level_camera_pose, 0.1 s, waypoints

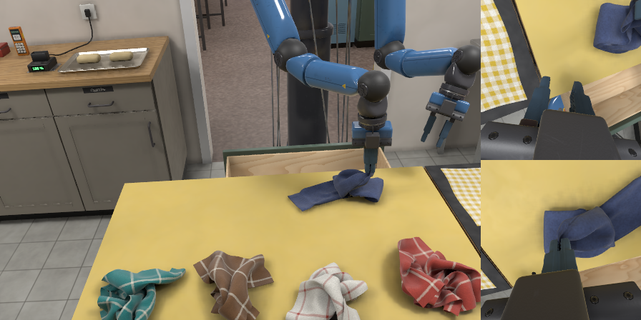R 295 652 946, 3 100 -6, -98 4 18, 3. L 479 627 1021, -35 91 -24, -87 -21 45, 30. Base. Camera 1547, -4 54 84, 100 7 0
R574663487503600494402504518003 L620657505465591476413479545030 B500500500

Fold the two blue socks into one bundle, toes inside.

R578670486501600499402501522000 B500499500
